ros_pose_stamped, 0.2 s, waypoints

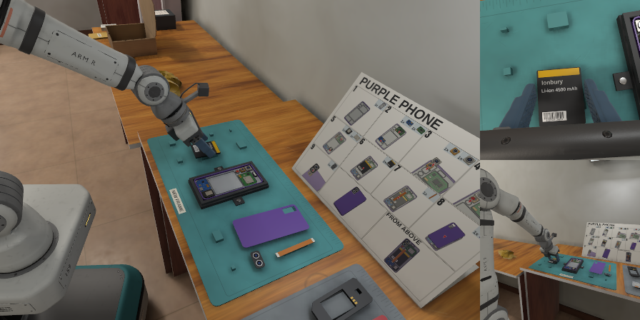R 513 176 25, 52 17 -84, 30 -95 0, 56. Base. Camera 529 -441 513, 9 75 -66, 100 -7 6
pose: {position: {x: 0.5129, y: 0.1757, z: 0.0250}, orientation: {x: -0.947, y: -0.146, z: -0.282, w: 0.045}}
gripper: {position: 0.0564}
base: {forward: 0.0000, left: 0.0000, turn_left: 0.000}

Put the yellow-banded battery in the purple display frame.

pose: {position: {x: 0.5130, y: 0.1757, z: 0.0256}, orientation: {x: -0.947, y: -0.146, z: -0.282, w: 0.045}}
gripper: {position: 0.0534}
base: {forward: 0.0005, left: 0.0000, turn_left: 0.000}
